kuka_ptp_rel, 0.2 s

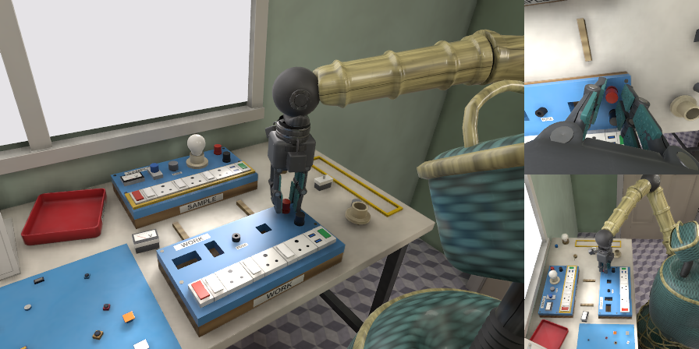R joints 148 23 70 114 -39 -78 84, 480 63 77, 0 -1 -100, -13 -99 1, 27. Torso joints 223. Camera -81 334 509, 80 -30 -52, -32 -94 5

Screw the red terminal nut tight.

PTP_REL {A1 -4.92, A2 1.33, A3 5.36, A4 0.12, A5 -3.80, A6 -3.17, A7 -19.89}
